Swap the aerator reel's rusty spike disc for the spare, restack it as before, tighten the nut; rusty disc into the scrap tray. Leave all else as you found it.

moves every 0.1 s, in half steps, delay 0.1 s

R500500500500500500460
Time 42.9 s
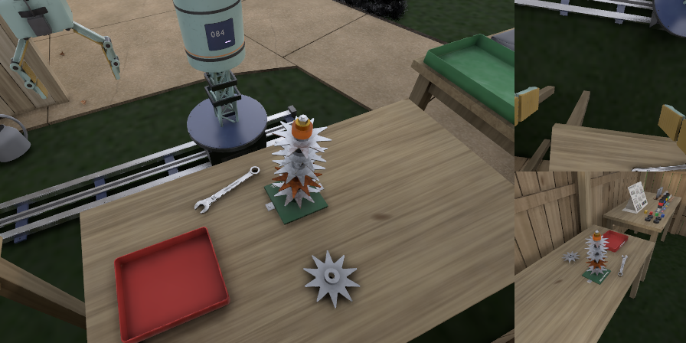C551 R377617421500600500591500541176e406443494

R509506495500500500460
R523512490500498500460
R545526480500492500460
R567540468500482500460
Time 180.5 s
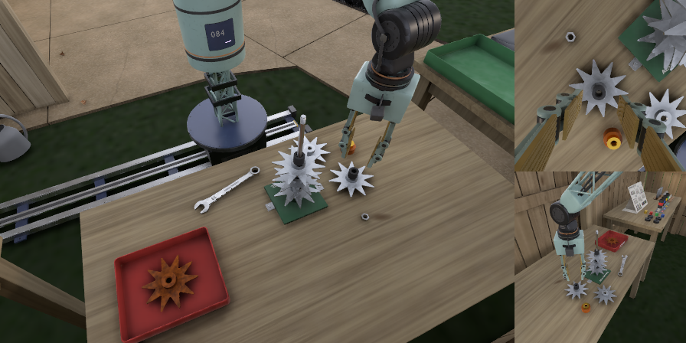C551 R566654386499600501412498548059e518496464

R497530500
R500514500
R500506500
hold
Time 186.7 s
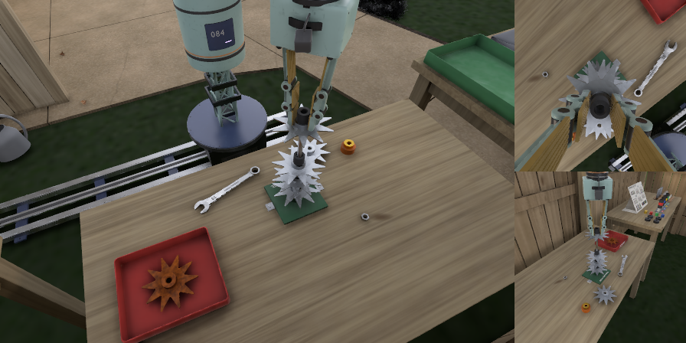C551 R523606372500600500410500543033e487467470

R500582500498506501500
R500564500497506500500
R501538502
R500522500
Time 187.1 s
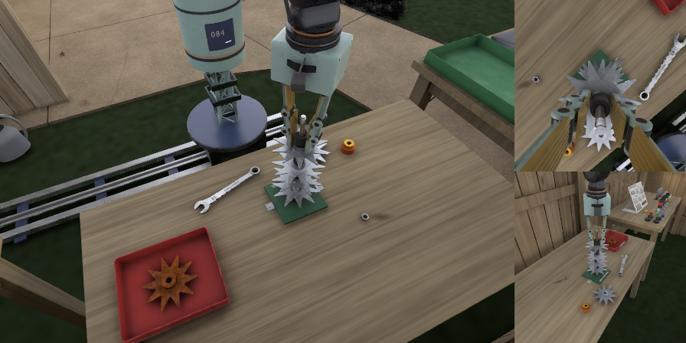C551 R523623372500600500412499547033e489474465

R500508500500500500500
hold
hold
R500500500500500500525
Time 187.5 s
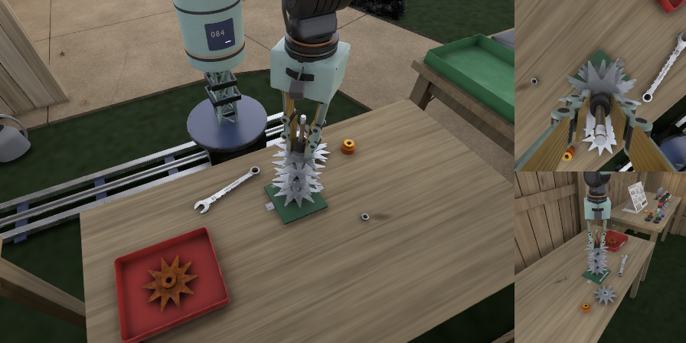C551 R523626372500600500412500548033e489475464

hold
hold
hold
hold
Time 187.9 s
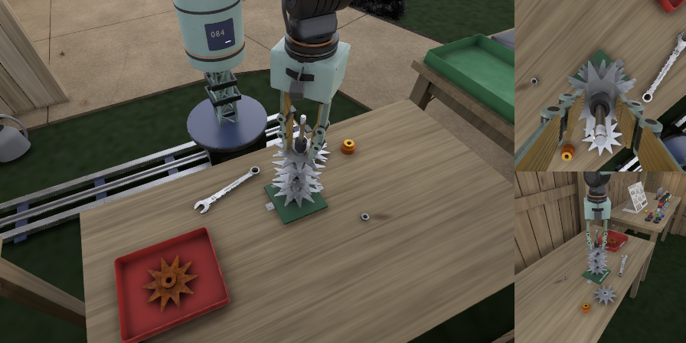C551 R523626372500600500412500548058e489476464

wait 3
R500488500
R500476503
R504472515
R512478531
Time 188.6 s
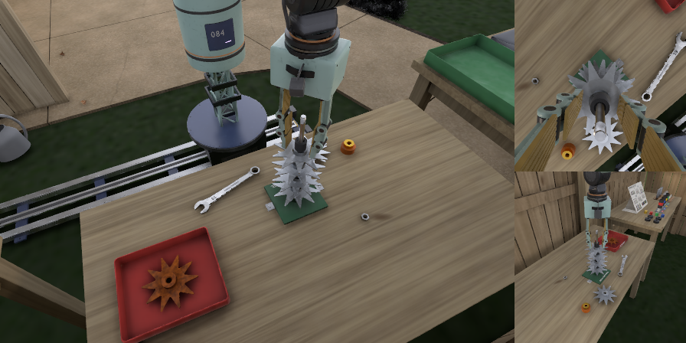C551 R523623372500600500412500548058e489473466

R520488558
R526494579
R529508592
R531524595
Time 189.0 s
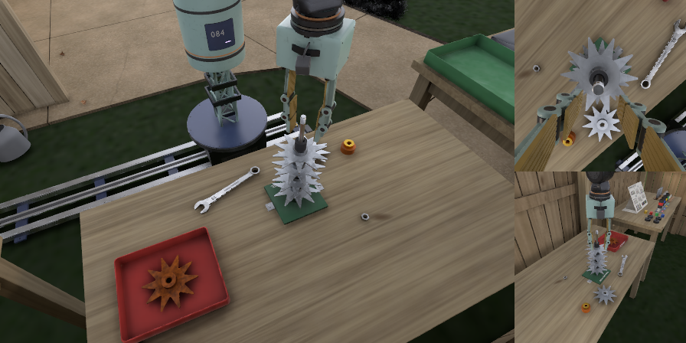C551 R527621384500600499412501548058e490466472

R529540592
R528550585
R525568574
R522580564
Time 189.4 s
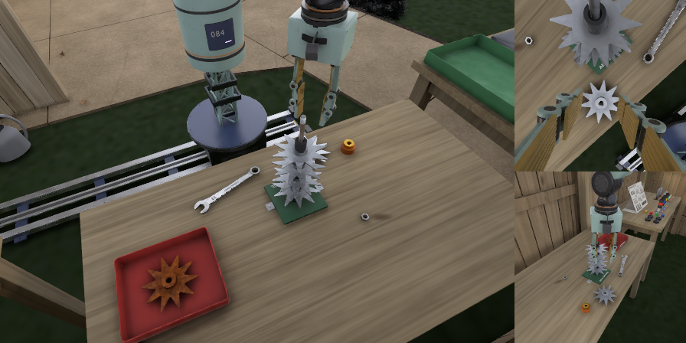C551 R533628403500600498412501548058e496461480

R514592547
R510596533
R505594516
R501584507
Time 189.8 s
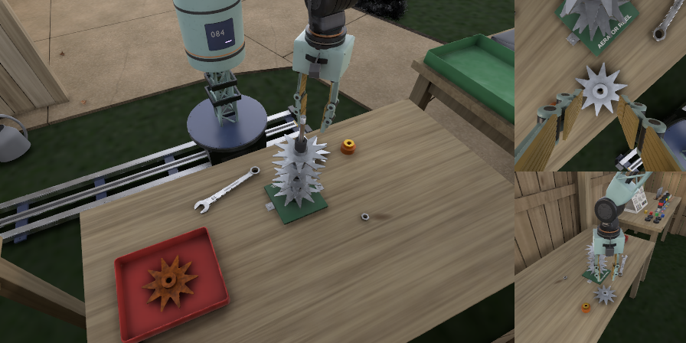C551 R537650415499600500412500548058e505471475

R498566501
R500546500
R502526499
R500514500
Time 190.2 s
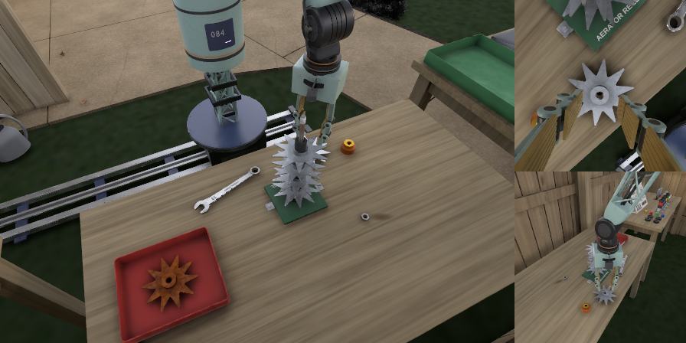C551 R537662415500600500412500547058e507478470

R498506501
hold
hold
hold
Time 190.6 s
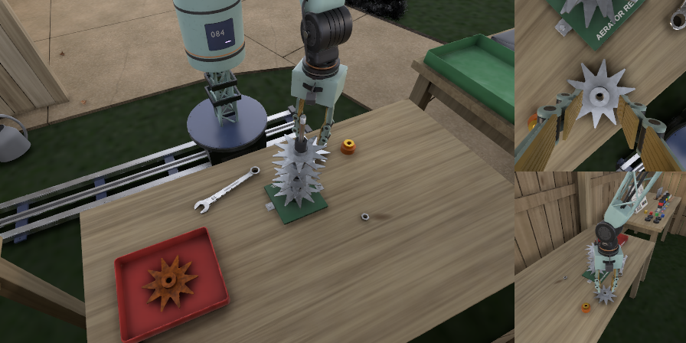C551 R537664415500600500412500548058e507479470

R500510497
R500522497
R502534499
R500534500
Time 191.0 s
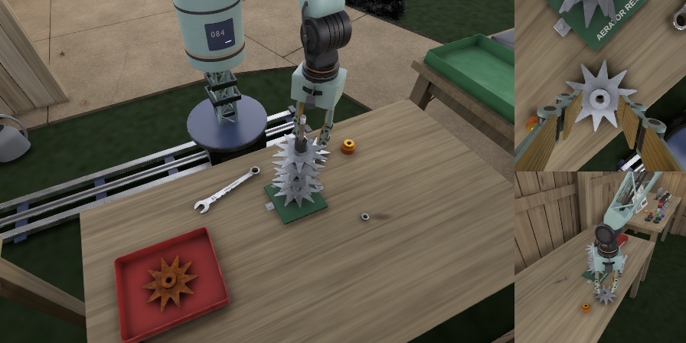C551 R537667415500600500412500548058e508481468

R500530500
R498520501
hold
R500502500
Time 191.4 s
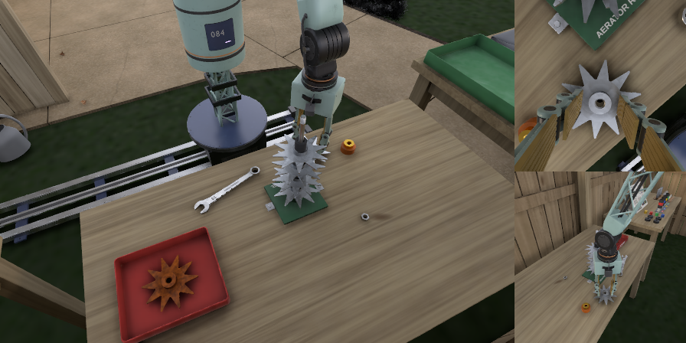C551 R537673415500600500412500548058e509485466

hold
R500500500500500500466
hold
hold
hold
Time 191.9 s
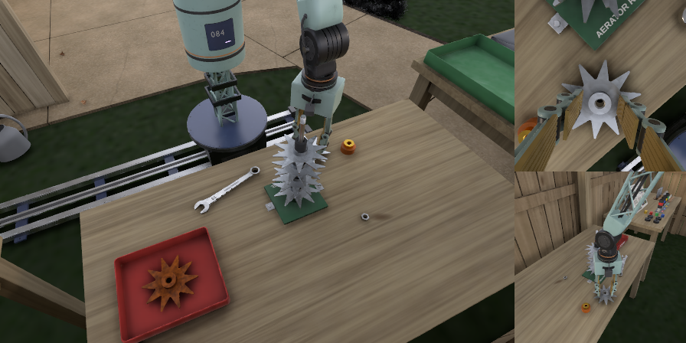C551 R537673415500600500412500548053e509485466

hold
hold
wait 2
R500486500
R500466500
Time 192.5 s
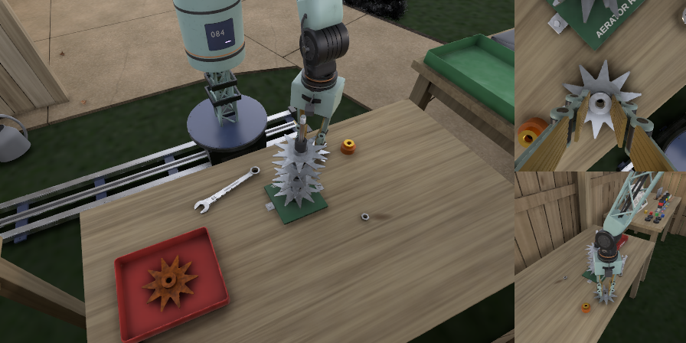C551 R537673415500600500412500548035e509485466

R500434500
R500410497
R499396496503498500500
R498394491
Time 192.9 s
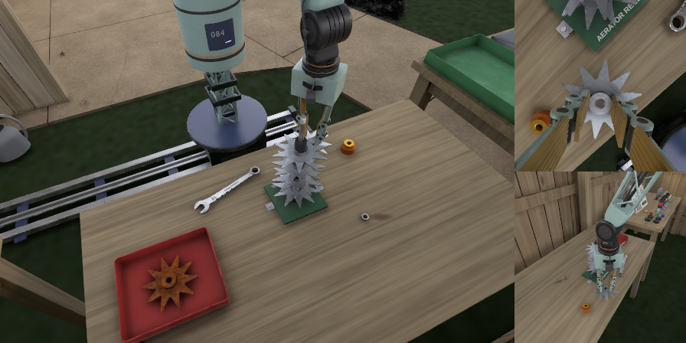C551 R537658415500600499412501547035e505473473

R496394488503496500500
R495394487501496502500
R495396484501496502500
R494398479500496500500
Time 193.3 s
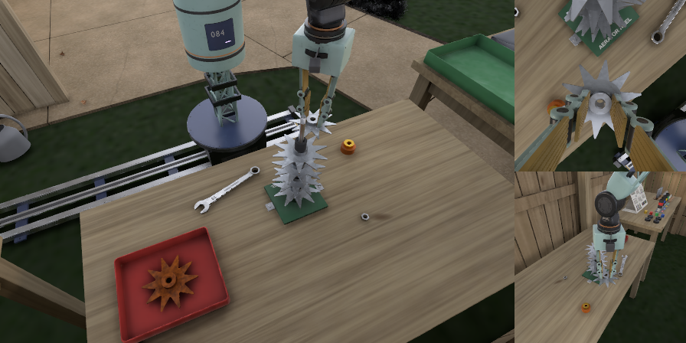C551 R536638412500600500411500545035e500463480

R493398472500496500500
R490398467500496500500
R488402459501496502500
R483408452
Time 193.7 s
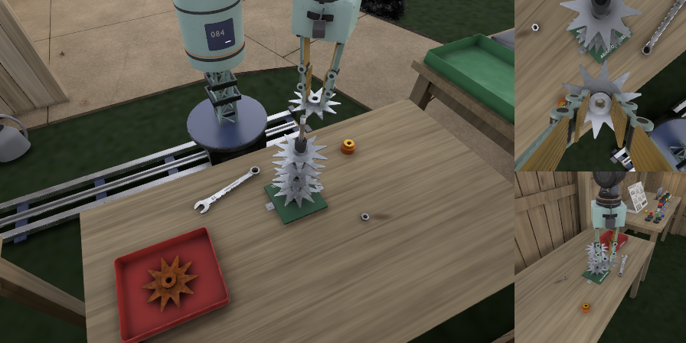C551 R534616407500600500409500543035e494453487

R483416442500496500500
R479422435
R476434424500496500500
R473450417
